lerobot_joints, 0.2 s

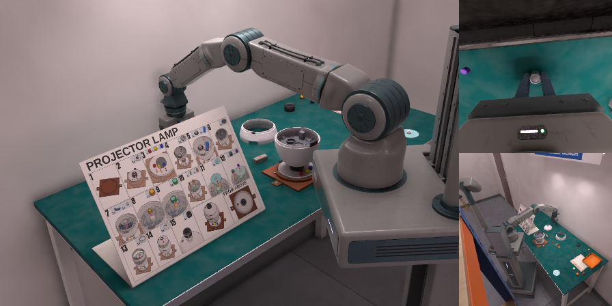R joints 44 75 0 49 0 57 6, 549 -482 20, -1 1 -100, -77 -64 0, 23. Torso joints 590. Base. Camera 363 983 790, 1 -88 -48, -100 1 -5
{"j1.pos": 44.4, "j2.pos": 74.5, "j3.pos": -0.4, "j4.pos": 49.0, "j5.pos": 0.5, "j6.pos": 57.1, "j7.pos": 5.6, "grip.pos": 21, "t1.pos": 589.9, "forward.pos": 0.0, "left.pos": 0.0, "turn_left.pos": 0.0}

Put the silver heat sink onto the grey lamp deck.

{"j1.pos": 44.5, "j2.pos": 72.6, "j3.pos": -0.4, "j4.pos": 51.0, "j5.pos": 0.5, "j6.pos": 57.0, "j7.pos": 5.4, "grip.pos": 0, "t1.pos": 590.0, "forward.pos": 0.0, "left.pos": 0.0, "turn_left.pos": 0.0}
